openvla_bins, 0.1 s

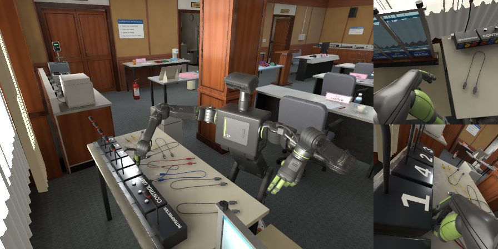R -321 258 1395, -15 91 40, -28 -42 86, 6, tips 10 35 124, 30 55 126, 1 59 126, -10 43 56, -22 42 51. L 371 223 886, -6 61 79, 59 -62 52, 96, tips 15 12 123, 23 -106 124, 6 -106 125, -10 -40 66, -21 -39 60. Base. Camera 1642, 0 -91 -40

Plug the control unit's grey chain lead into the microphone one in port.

129 127 129 128 128 128 0 128 128 128 128 128 128 128 128 128 128 128 128 128 128 128 128 128 128 128 128 128 255 128 128 128 128 128 128 128 128 128 128 128 128 128 128 128 128 128 128
